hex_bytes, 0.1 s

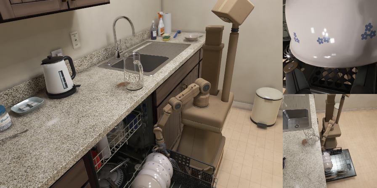R 73 1107 1044, 11 95 -28, -77 26 59, 86, tips 0 -51 122, 10 50 123, -10 50 123. Camera 1288, -4 48 88, 100 7 0

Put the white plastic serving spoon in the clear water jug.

7FE7FA81D80B7FD8032F6800800800800800800800800800
